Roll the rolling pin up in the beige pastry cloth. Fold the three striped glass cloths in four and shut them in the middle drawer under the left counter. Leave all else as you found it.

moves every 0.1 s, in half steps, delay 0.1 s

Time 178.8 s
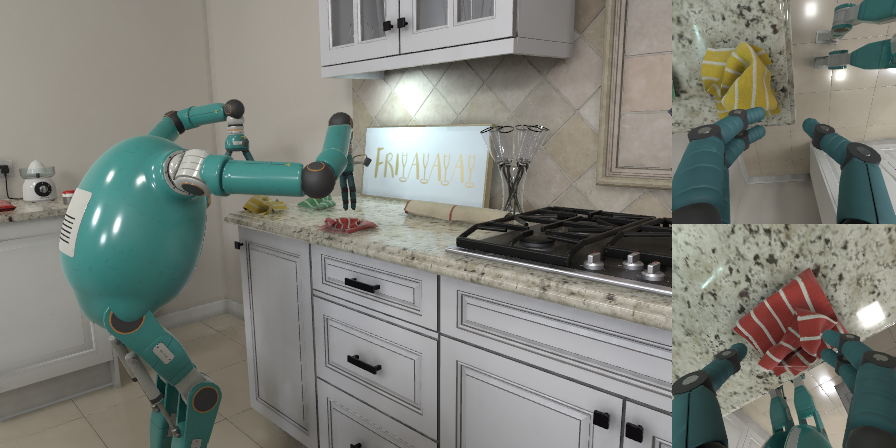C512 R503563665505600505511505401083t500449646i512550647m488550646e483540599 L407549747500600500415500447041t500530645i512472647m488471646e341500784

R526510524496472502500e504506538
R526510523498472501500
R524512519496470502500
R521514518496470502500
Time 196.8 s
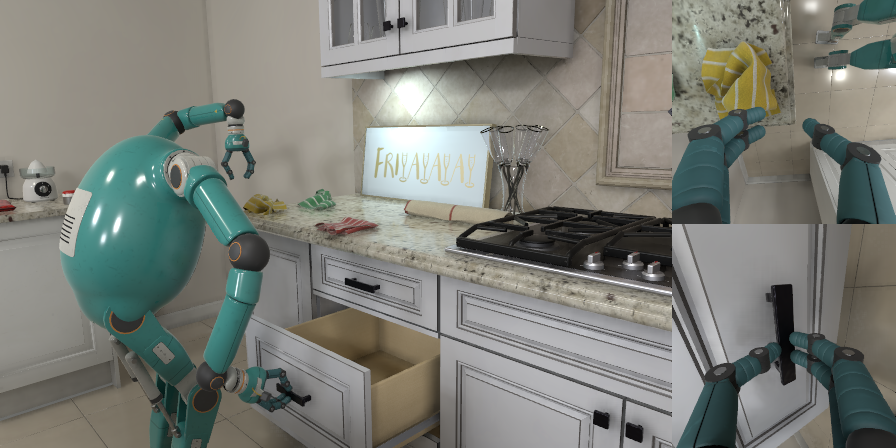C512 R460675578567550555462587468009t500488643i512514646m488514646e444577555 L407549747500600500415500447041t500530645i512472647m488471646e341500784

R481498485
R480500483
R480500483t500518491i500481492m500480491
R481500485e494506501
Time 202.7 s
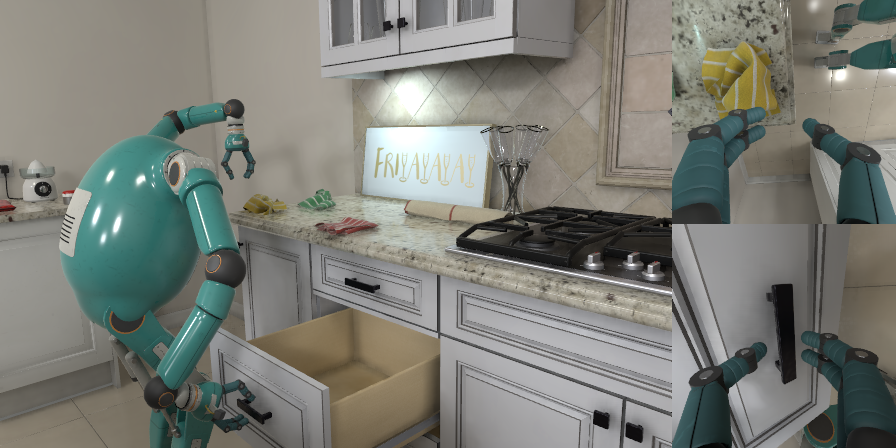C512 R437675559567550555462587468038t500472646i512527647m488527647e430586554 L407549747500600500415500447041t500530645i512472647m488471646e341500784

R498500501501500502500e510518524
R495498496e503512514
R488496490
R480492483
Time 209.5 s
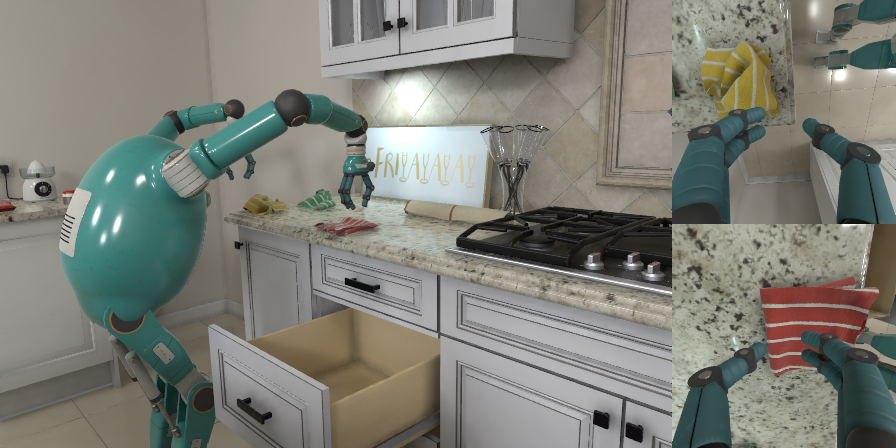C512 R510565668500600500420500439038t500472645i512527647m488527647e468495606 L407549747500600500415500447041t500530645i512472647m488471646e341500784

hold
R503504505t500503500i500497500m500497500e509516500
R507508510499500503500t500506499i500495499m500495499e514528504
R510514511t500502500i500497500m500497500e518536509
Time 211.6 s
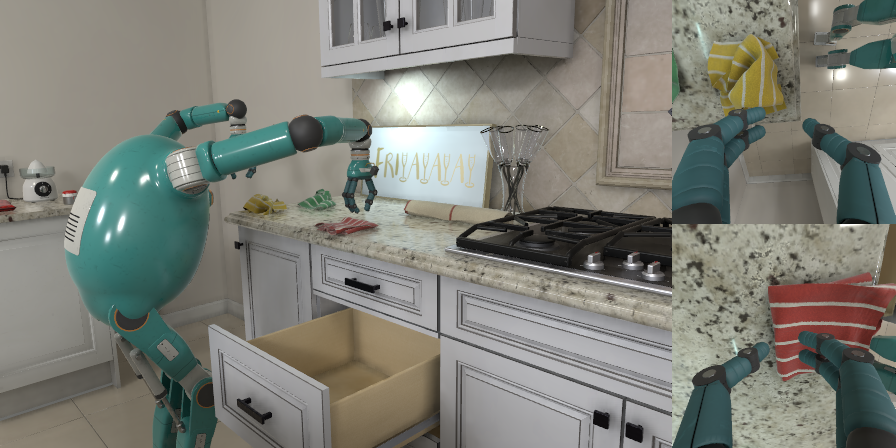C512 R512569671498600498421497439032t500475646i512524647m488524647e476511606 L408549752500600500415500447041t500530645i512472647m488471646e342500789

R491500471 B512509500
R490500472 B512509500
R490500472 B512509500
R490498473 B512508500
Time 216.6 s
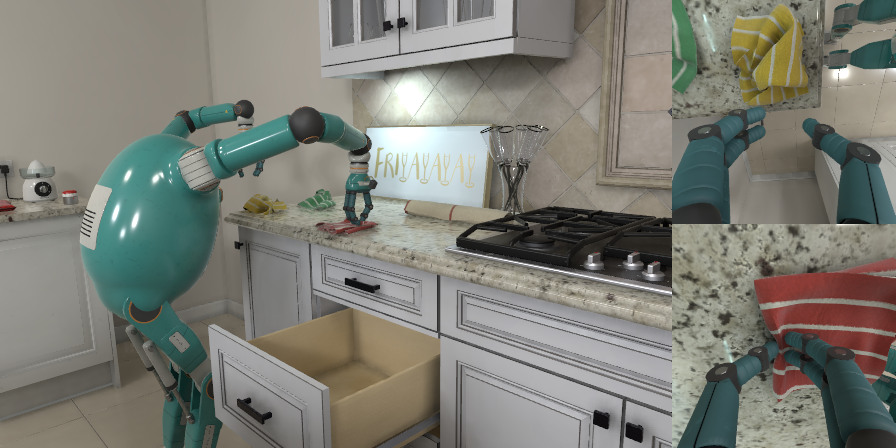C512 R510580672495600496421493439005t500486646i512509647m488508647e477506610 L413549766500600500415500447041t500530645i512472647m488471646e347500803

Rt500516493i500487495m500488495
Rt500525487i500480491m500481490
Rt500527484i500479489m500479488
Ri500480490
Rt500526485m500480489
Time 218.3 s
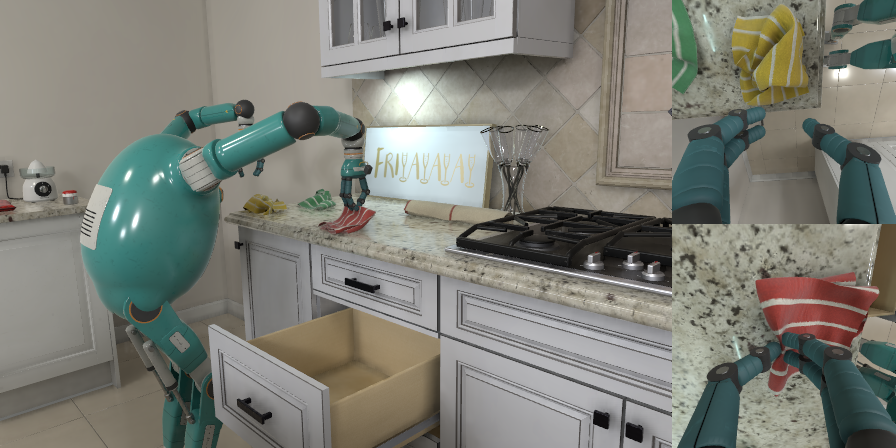C512 R508567670501600501421501439000t500488645i512505645m488506646e474503602 L413549766500600500415500447041t500530645i512472647m488471646e347500803

R481454481503500494500
R481456481505500493500
R481456481506500494500
R482458478504500495500
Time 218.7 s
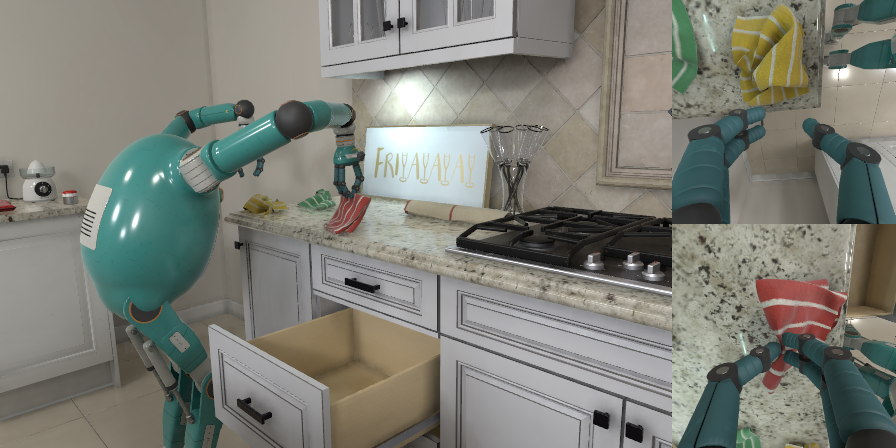C512 R504557666506600504421507439000t500488645i512505645m488506646e470502593 L413549766500600500415500447041t500530645i512472647m488471646e347500803

R479458477503500494500
R478460475503500494500
R478460475504500495500
R479464477503500496500
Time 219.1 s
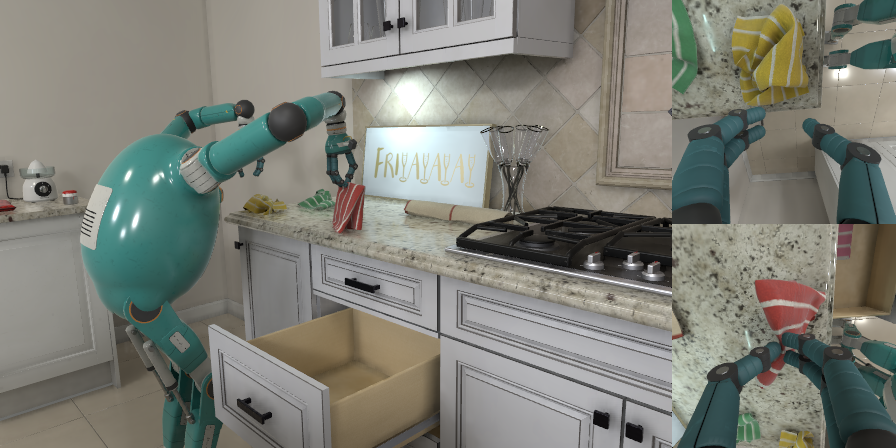C512 R499547661511599508421513440000t500488645i512505645m488506646e466504586 L413549766500600500415500447041t500530645i512472647m488471646e347500803

R482472478503500496500
R487480484
R492486489502502499500
R502500499500500500500
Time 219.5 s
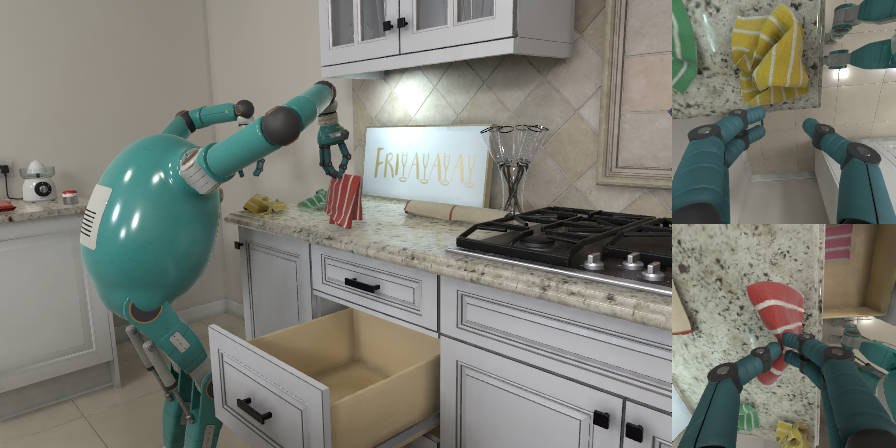C512 R495541656514599510422517440000t500489645i512504645m488506646e464506581 L413549766500600500415500447041t500530645i512472647m488471646e347500803

hold
R500498500
hold
hold
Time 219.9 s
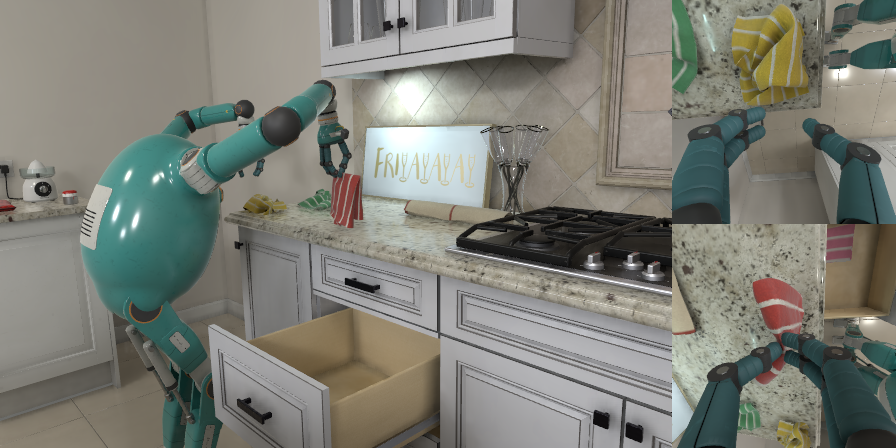C512 R496541656515598511422519440000t500490644i512504645m488506646e464506581 L413549766500600500415500447041t500530645i512472647m488471646e347500803

hold
hold
hold
hold
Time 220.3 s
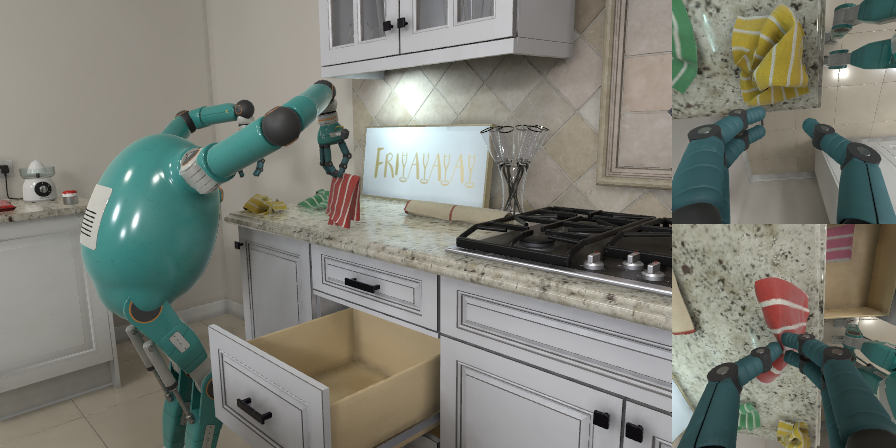C512 R496541656515598511422518440000t500490644i512504645m488506646e464506581 L413549766500600500415500447041t500530645i512472647m488471646e347500803

hold
hold
hold
hold
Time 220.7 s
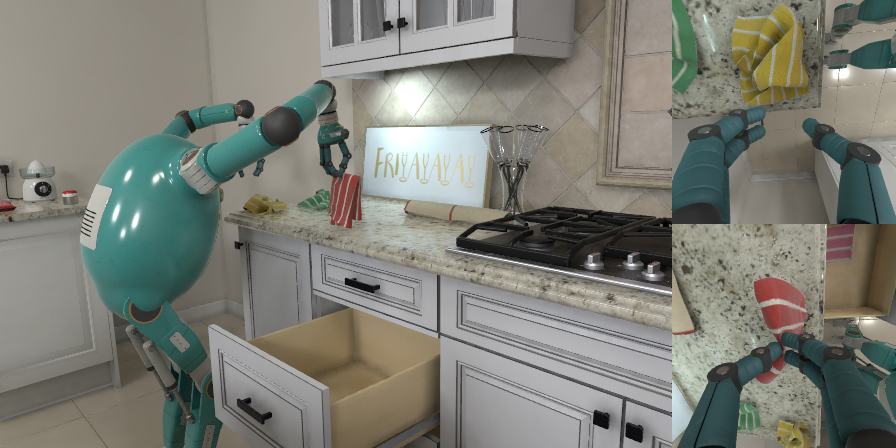C512 R496541656515598511422518440000t500490644i512504645m488506646e464506581 L413549766500600500415500447041t500530645i512472647m488471646e347500803

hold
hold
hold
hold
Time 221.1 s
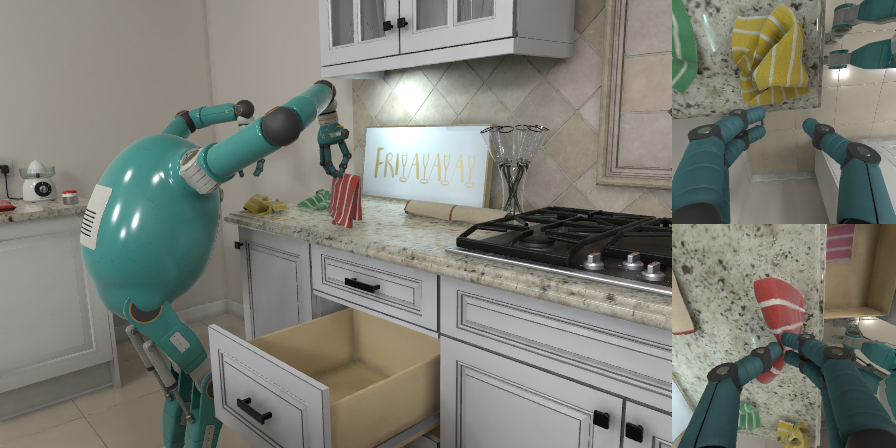C512 R496541656515598511422518440000t500490644i512504645m488506646e464506581 L413549766500600500415500447041t500530645i512472647m488471646e347500803

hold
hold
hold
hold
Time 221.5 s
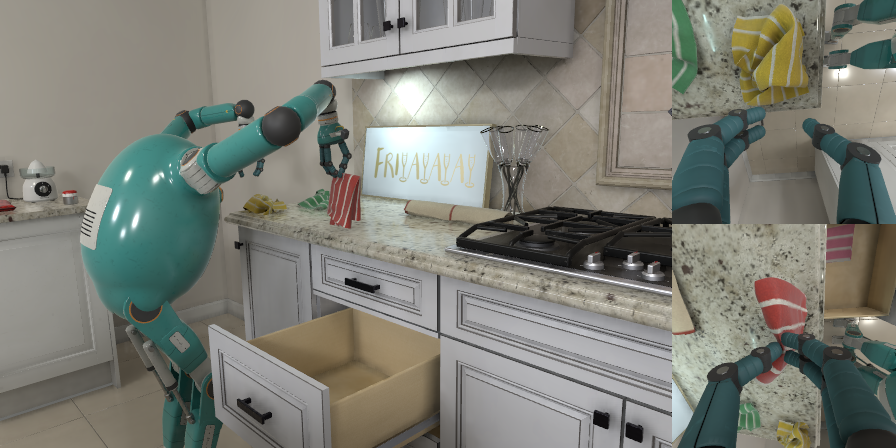C512 R496541656515598511422518440000t500490644i512504645m488506646e464506581 L413549766500600500415500447041t500530645i512472647m488471646e347500803

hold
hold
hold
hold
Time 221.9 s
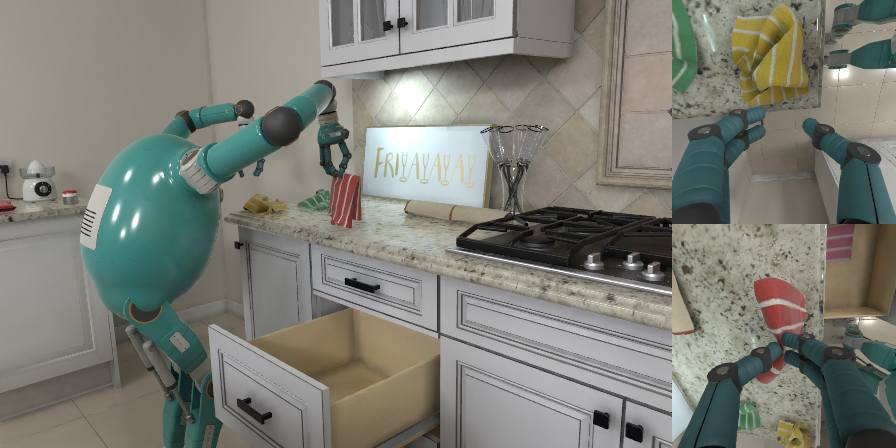C512 R496541656515598511422518440000t500490644i512504645m488506646e464506581 L413549766500600500415500447041t500530645i512472647m488471646e347500803

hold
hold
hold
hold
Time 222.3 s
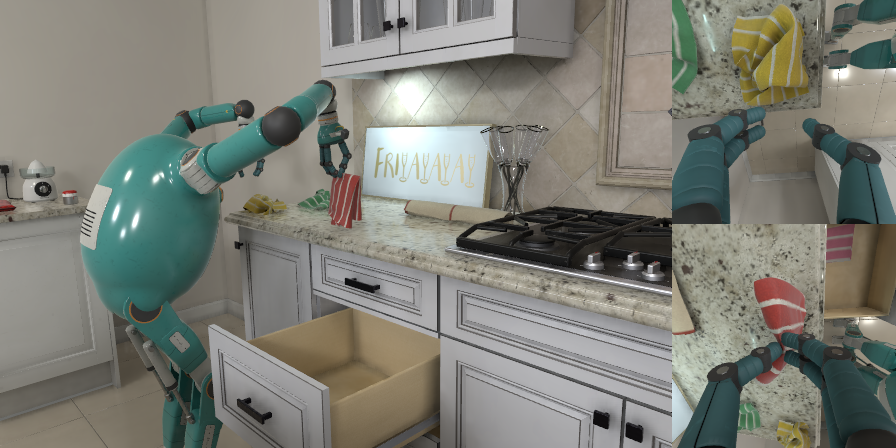C512 R496541656515598511422518440000t500490644i512504645m488506646e464506581 L413549766500600500415500447041t500530645i512472647m488471646e347500803

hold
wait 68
R497500495
R493500488
R489502479498500501500
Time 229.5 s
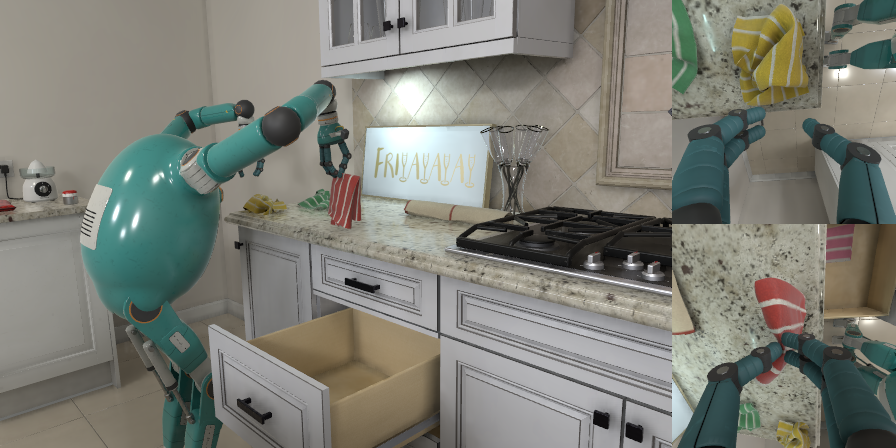C512 R496541656515598511422518440000t500490644i512504645m488506646e464506581 L413549766500600500415500447041t500530645i512472647m488471646e347500803

R484504470
R481506465499500503500
R479508459497500504500
R476512454497502504500
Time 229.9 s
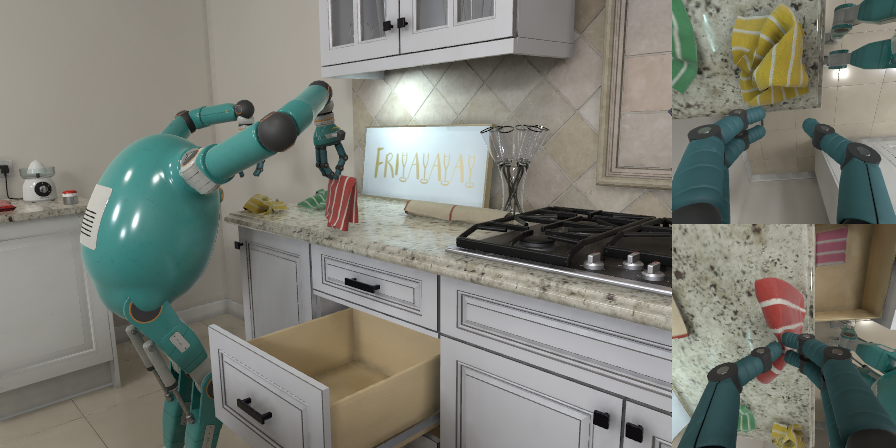C512 R492542650514599510422517440000t500490644i512504646m488506646e461509576 L413549766500600500415500447041t500530645i512472647m488471646e347500803

R476518450497502504500
R479524448497500504500
R481532447496500505500
R485542449496500505500
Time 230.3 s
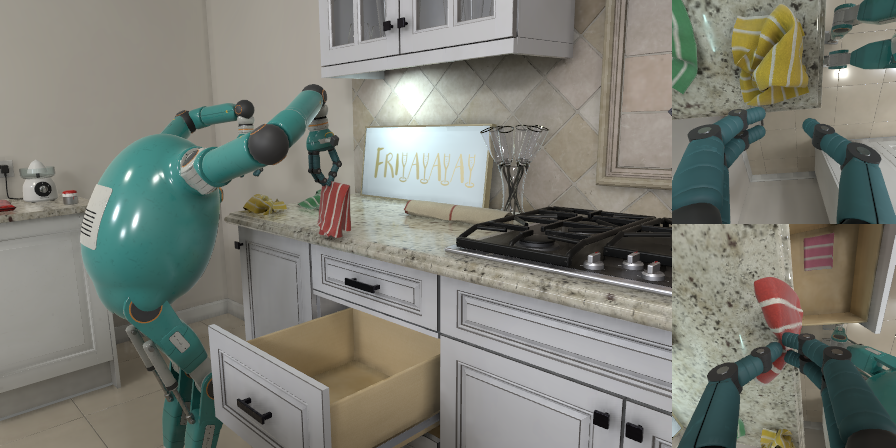C512 R487545639511599509421514440000t500490644i512504646m488506646e456517568 L413549766500600500415500447041t500530645i512472647m488471646e347500803

R487554450496500505500e462536463
R491562453496500505500e459530465
R491566457496500505500
R489568467497500504500
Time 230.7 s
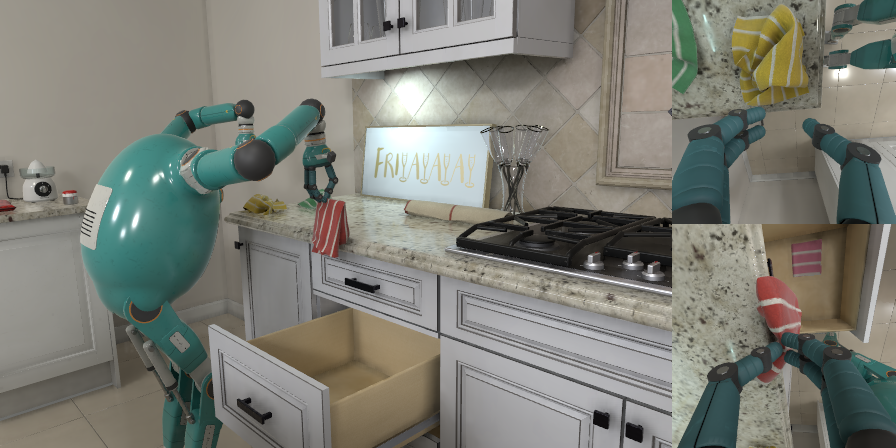C512 R485557628508600506421510440000t500490644i512504646m488506646e448524561 L413549766500600500415500447041t500530645i512472647m488471646e347500803

R491568475497500504500
R491568482498500501500
R491570487501500497500
R490570489503500496500
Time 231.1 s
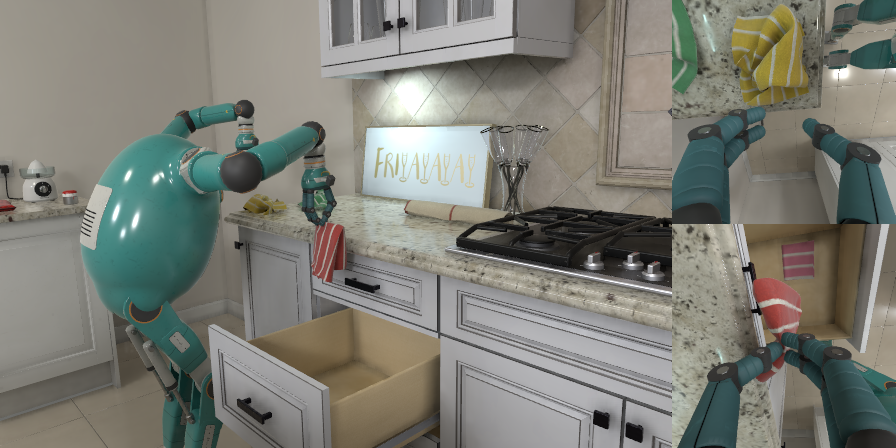C512 R483572622506600504421507440000t500490644i512504646m488506646e441530556 L413549766500600500415500447041t500530645i512472647m488471646e347500803

R490572489503500496500e467518484
R492574489503500496500e467514486
R493574490503500496500
R494572494503500496500
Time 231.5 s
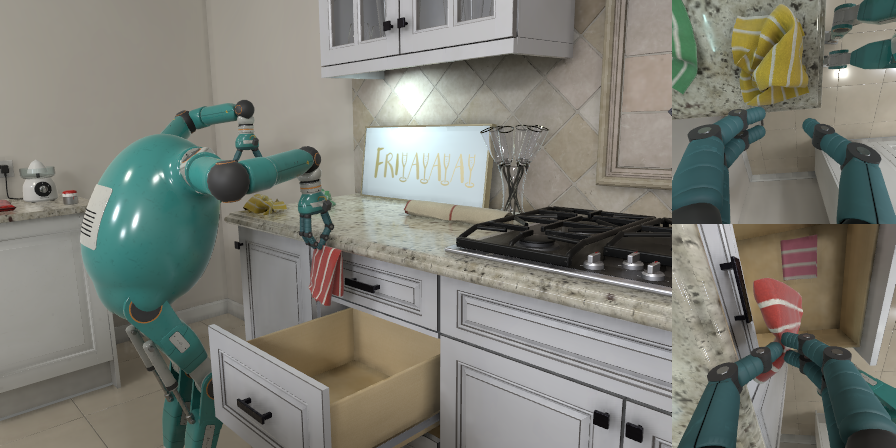C512 R481588620508599506421510440000t500490644i512504646m488506646e435535553 L413549766500600500415500447041t500530645i512472647m488471646e347500803

R496572497503500496500
R497572499503500494500
R497572504503500494500
R497570511506498494500
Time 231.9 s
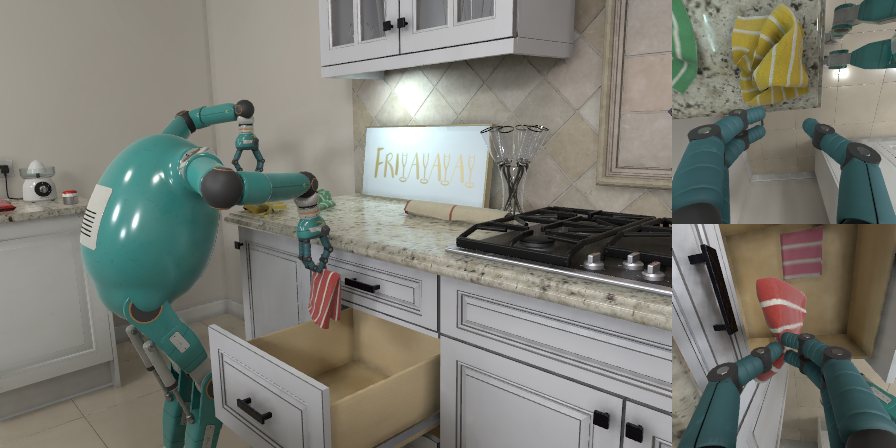C512 R480605619511599508421514440000t500490644i512504646m488506646e431538552 L413549766500600500415500447041t500530645i512472647m488471646e347500803

R496568518505500493500
R494570523505500493500
R493568529507500492500
R494568532507500492500
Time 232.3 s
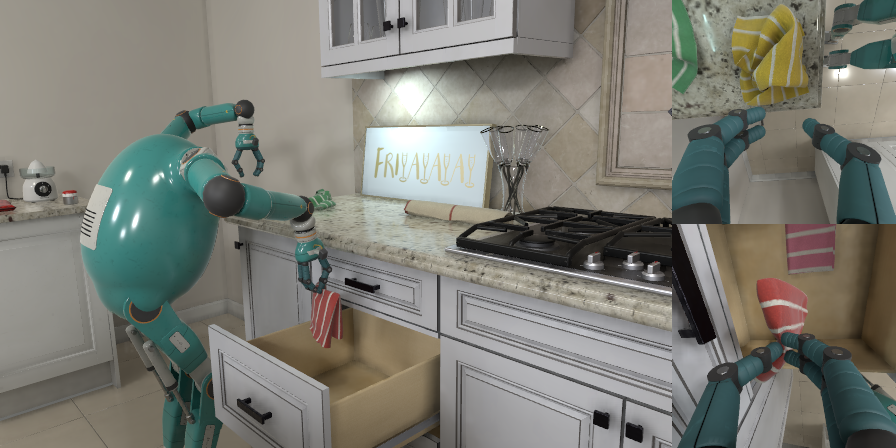C512 R479620623516598512422519440000t500490644i512504646m488506646e433543553 L413549766500600500415500447041t500530645i512472647m488471646e347500803

R494568532505500493500e507556512
R495568530505500493500e495566512
R496568527508500494500e488568515
R499566523506500494500e488562515
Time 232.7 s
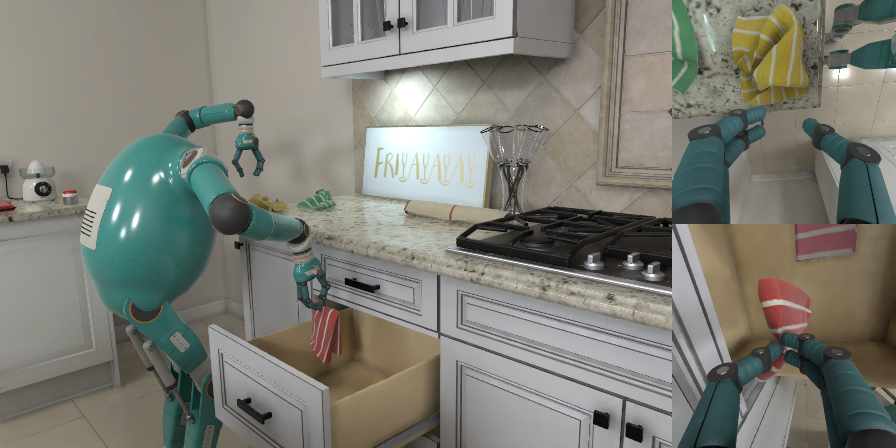C512 R479633628521597515423526441000t500490644i512504646m488506646e434555556 L413549766500600500415500447041t500530645i512472647m488471646e347500803

R501560520504500495500e489556517
R501554515503500496500e489550517
R502546512503500496500
R501538511503500496500
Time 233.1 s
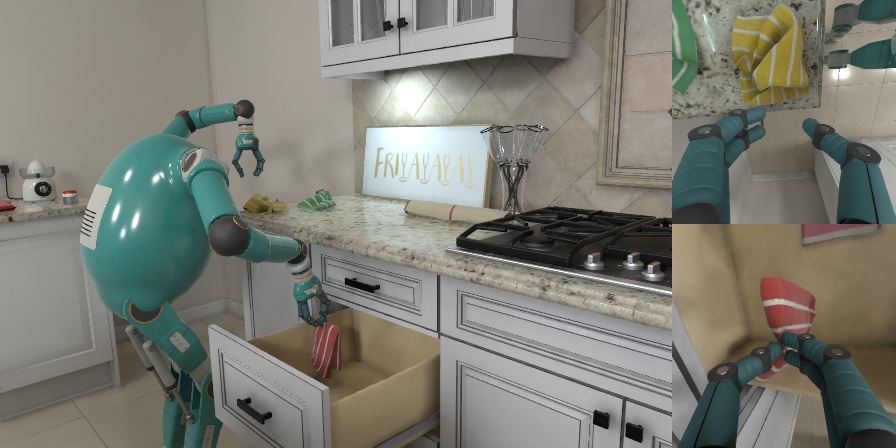C512 R479649634525595519424531442000t500490644i512504646m488506646e432568559 L413549766500600500415500447041t500530645i512472647m488471646e347500803

R502530508
R501524506501500497500
R502516504
hold
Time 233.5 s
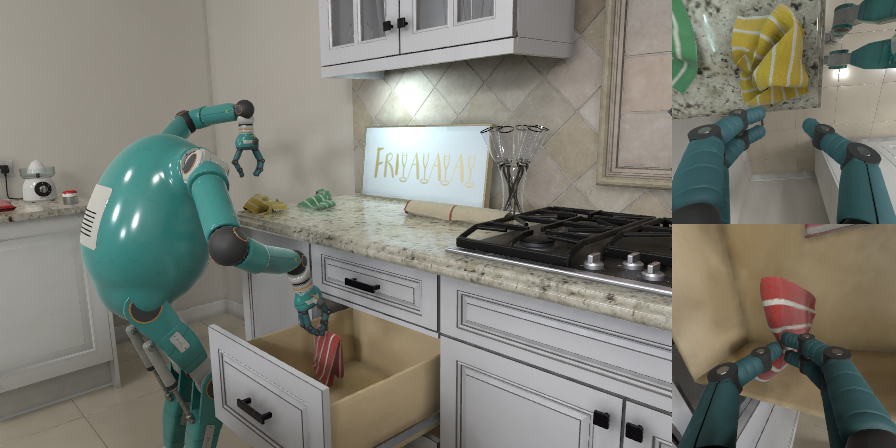C512 R479655635526594520425533443000t500490644i512504646m488506646e430574562 L413549766500600500415500447041t500530645i512472647m488471646e347500803

hold
hold
hold
hold
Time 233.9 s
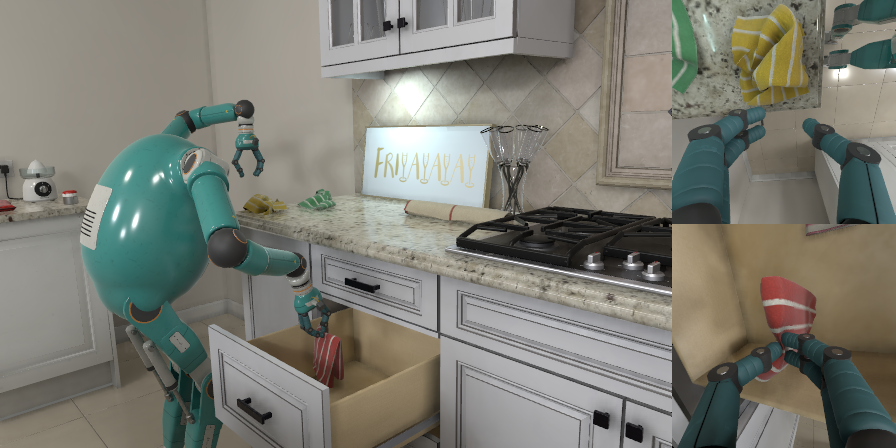C512 R479657636527594520425534443000t500490644i512504646m488506646e430574562 L413549766500600500415500447041t500530645i512472647m488471646e347500803

hold
hold
hold
hold
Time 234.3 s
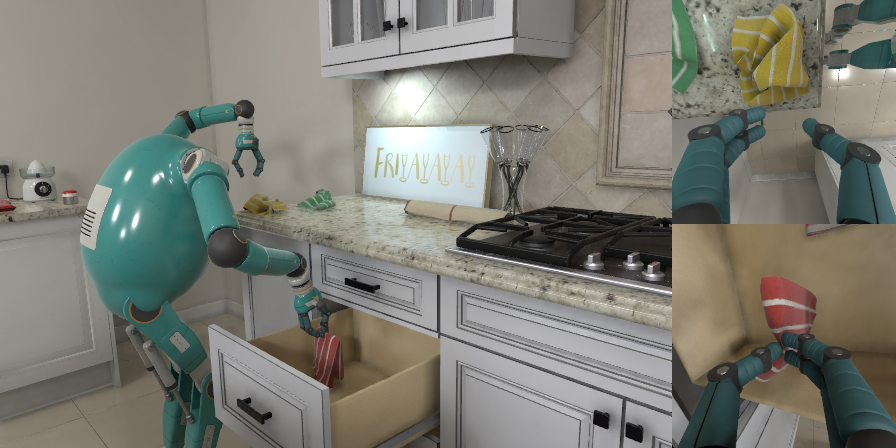C512 R479657636527594520425534443000t500490644i512504646m488506646e430574562 L413549766500600500415500447041t500530645i512472647m488471646e347500803

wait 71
R506500503
R514500506502500499500
R522502507
R527502508502500499500e509510509
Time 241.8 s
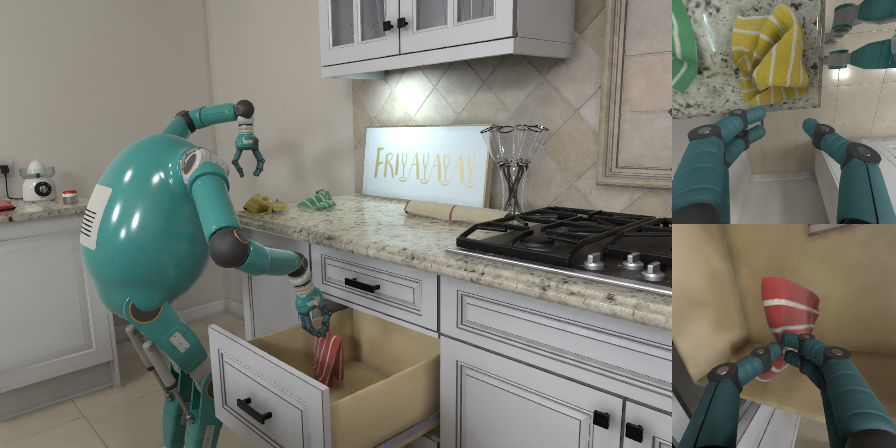C512 R481657636527594521425534443000t500490644i512504645m488506646e431574562 L413549766500600500415500447041t500530645i512472647m488471646e347500803

R528502510503500496500
R524504508
R516510505501500497500
R506518499
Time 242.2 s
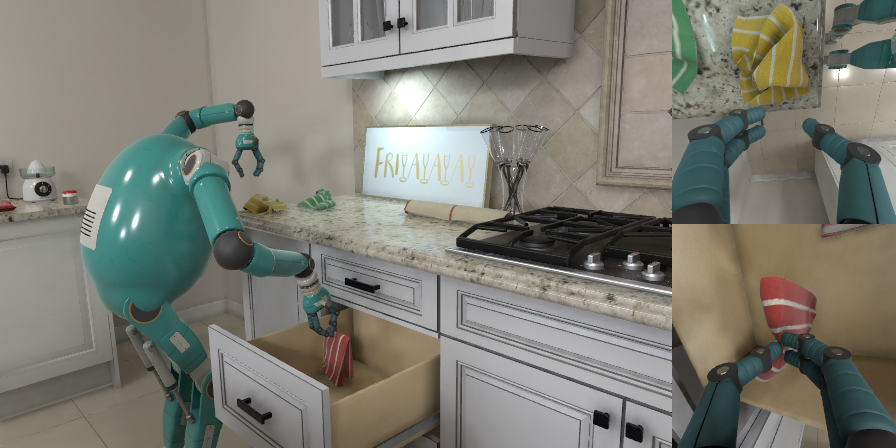C512 R486657638529593522426536444000t500490644i512504645m488506646e433577565 L413549766500600500415500447041t500530645i512472647m488471646e347500803

R495532496502500499500
R489544492
R484542491
R482534487
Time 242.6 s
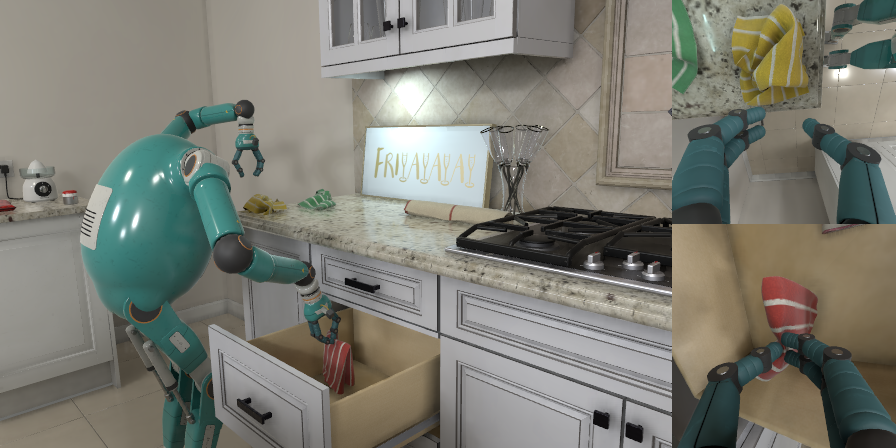C512 R486664637529593522426537444000t500490644i512504645m488506646e432579566 L413549766500600500415500447041t500530645i512472647m488471646e347500803

R477532483498500501500e477510499
R476530481e474510498
R471530479e473506496
R471528479498500501500e477504494
